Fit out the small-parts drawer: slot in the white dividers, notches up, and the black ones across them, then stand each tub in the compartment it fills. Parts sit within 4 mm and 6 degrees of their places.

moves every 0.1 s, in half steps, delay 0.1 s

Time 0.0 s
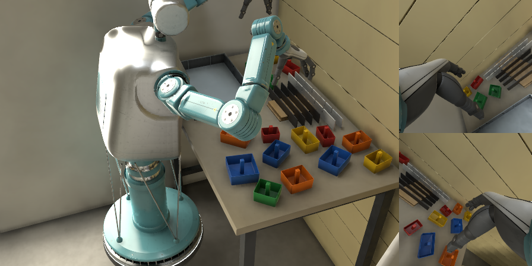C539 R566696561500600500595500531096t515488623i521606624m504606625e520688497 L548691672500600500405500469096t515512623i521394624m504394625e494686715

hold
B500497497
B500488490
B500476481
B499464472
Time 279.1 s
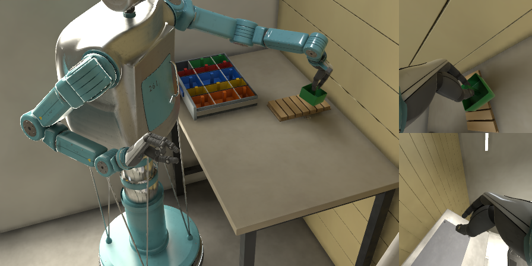C539 R475704482592511461510401495011t515528625i515565626m506543574e368714535 L602741615477597503427485434002t516466624i516443625m507455563e534694638

hold
L500500500
hold
hold
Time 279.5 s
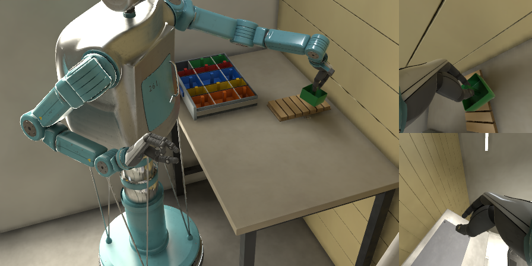C539 R475704482592511461510401495011t515528625i515565626m506543574e368714535 L603742616477597503429485431002t516466624i516443625m507455563e534694637

B500499505
B500497512
B500494521
B501491530
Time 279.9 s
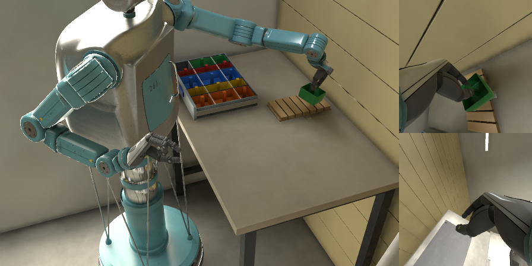C539 R477704482593511464510401496011t515528625i515565626m506543574e368714534 L602742620477597503430485430002t516466624i516443625m507455563e533694638

B501489538
B501487545
B501485552
B501484559
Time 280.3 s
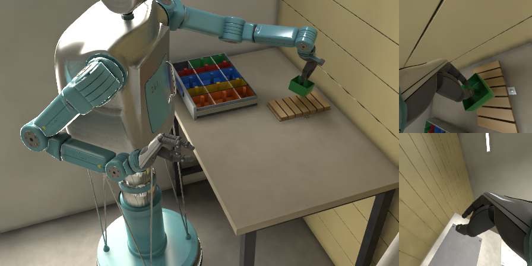C539 R486704484596511476510401497011t515528625i515565626m506543574e372714522 L593742636477597500440485422002t516466624i516443625m507455563e523694645

B501482564
B501481569
B502479573
B502478576
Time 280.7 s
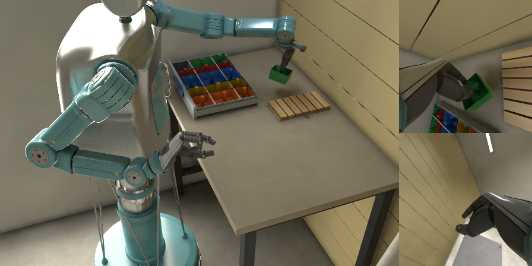C539 R501704489599511496511401499011t515528625i515565626m506543574e381714504 L574742660478597495457485411002t516466624i516443625m507455563e505694654

B502478578
B502478579
B502478580
Li501510497 B502478579
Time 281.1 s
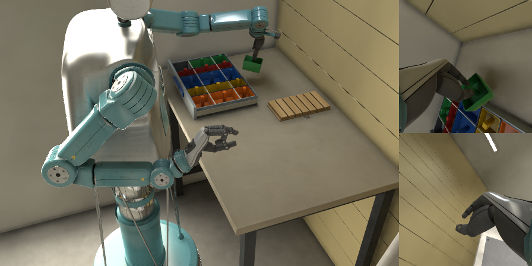C539 R517704499597511520511401502011t515528625i515565626m506543574e396714485 L547742682480597490480485403002t516466624i516443625m507455563e481694660

B503478577
B502479574
B502480571
B502481567
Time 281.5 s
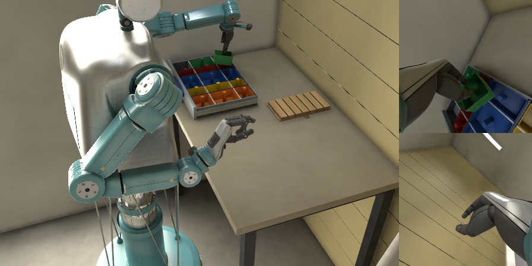C539 R530704512590511543510401504011t515528625i515565626m506543574e416714470 L515742697483597485503485401002t516466624i516443626m507455563e456694660

B501483562
B501485555
B501486548
B501488542
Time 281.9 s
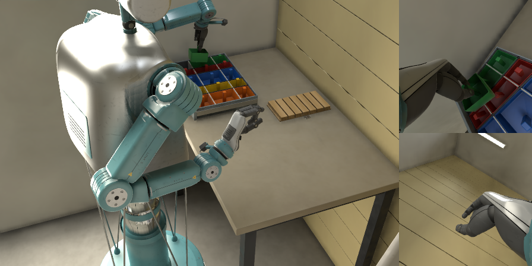C539 R537704524580511558509401506011t515528625i515565626m506543574e434714461 L489742704486597482521485403002t516466624i516443626m507455563e437694656

B500491534
B500493526
B500495517
B500497508
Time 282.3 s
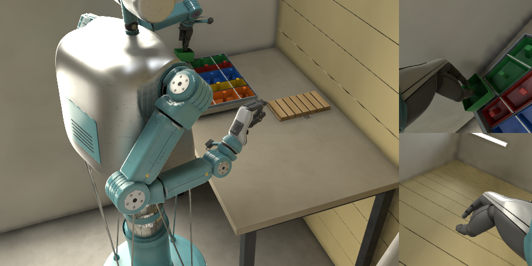C539 R540704531574511566508401507011t515528625i515565626m506543574e445714458 L474742705487597481531485406002t516466624i516443626m507455563e426694652

hold
hold
hold
hold
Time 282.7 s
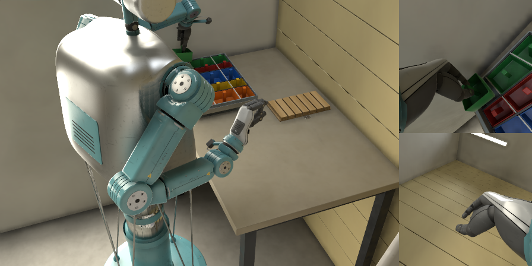C539 R540704532574511567508401507011t515528625i515565626m506543574e447714458 L473742705487597481531485406002t516466624i516443626m507455563e425694651

L500500500
L498504500
L496510501
hold
hold
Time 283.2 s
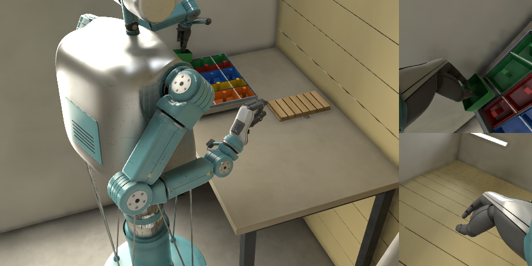C539 R540704532574511567508401507011t515528625i515565626m506543574e447714458 L473744705487597481532485406002t516466624i516443626m507455563e425695651

hold
L502514500500504498500
L504526499499508496500
L502528498
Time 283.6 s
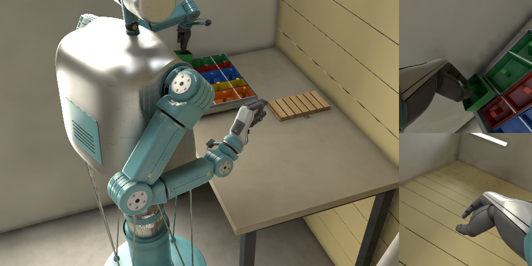C539 R540704532574511567508401507011t515528625i515565626m506543574e447714457 L473746705488597481530485406002t516466624i516443626m507455563e425695651

L500522500
L503514505
L504506509502500500500
L501504506505500497500
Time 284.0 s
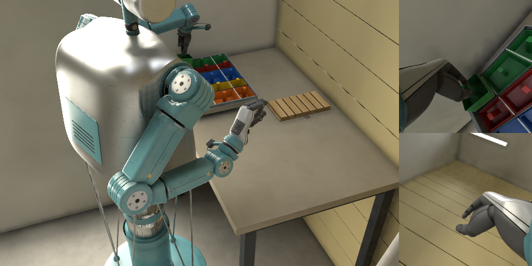C539 R540704532574511567508401507011t515528625i515565626m506543574e447714457 L474750706488597481528485405002t516466624i516443626m507455563e425697650

L497510497509500494500
L493518487516500490500
L490526482522500487500
L490536482524500487500
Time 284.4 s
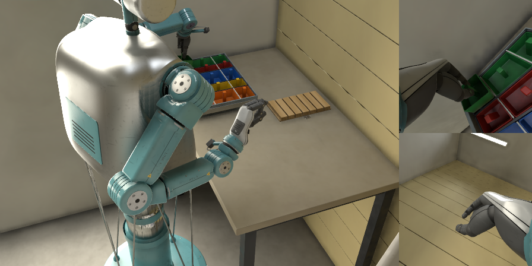C539 R540704532574511567508401507011t515528625i515565626m506543574e447714457 L473752705493599490527492404002t516466624i516443626m507455563e420700649

L490544484520500489500
L494538491511500494500
L499526496
hold
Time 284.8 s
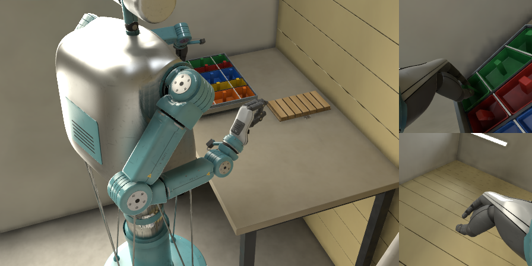C539 R540704532574511567508401507011t515528625i515565626m506543574e447714457 L472760702500600501527501404002t516466624i516443626m507455563e412706647

L500504500
hold
hold
Lt500492497i501509497
L500498500t500497499i500503499
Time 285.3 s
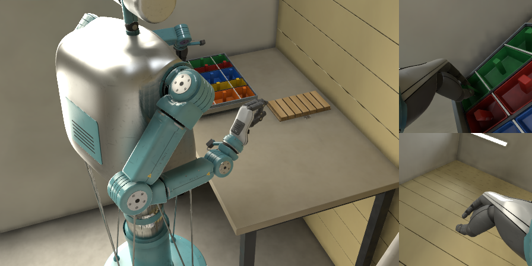C539 R540704532574511567508401507011t515528625i515565626m506543574e447714457 L472761702500600501527501404002t516466624i516443626m507455563e412707646

Lt500501500i500499500
Lt500501500i500499500
Lt500502500i500498500
Lt500502500i499498500
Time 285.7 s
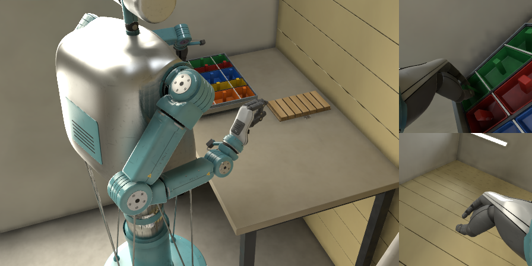C539 R540704532574511567508401507011t515528625i515565626m506543574e447714458 L472761702500600501527501404005t516468624i516441626m507455563e412707646

Lt500505500i499493500m500500502
Lm500499504
L500494500t500502500i500496499m499500505
L500484500m499502507
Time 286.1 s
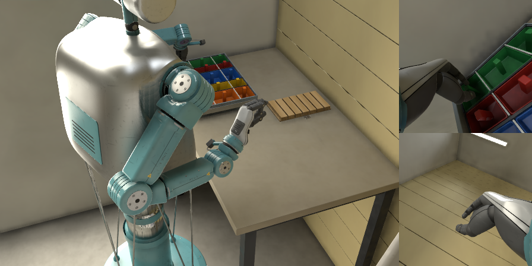C539 R540704532574511567508401507011t515528625i515565626m506543574e447714458 L472761702500600501527501404013t516472624i515435626m507455566e412707646

L498464498
L491444496m500501504
L474432491e461472517
L454428488m500500502
